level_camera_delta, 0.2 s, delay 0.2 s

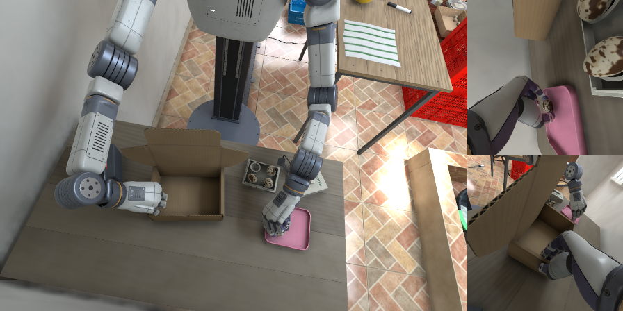R -166 712 205, -1 99 14, 100 0 7, 4, tips 15 34 125, 22 53 126, 4 53 125, -13 54 120, -29 50 109. L 205 761 121, 28 75 -60, 91 0 42, 17, tips 15 -23 125, 15 -66 126, 6 -43 73, -10 -40 65, -22 -39 58. Base. Camera 1583, 8 90 43, 100 -9 0

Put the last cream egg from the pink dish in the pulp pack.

R500500500500500500496t500522492i498487495m500496498r500500500l500498499 L498476506500502500485t500486496i501513496m500500496r500500496l501499496
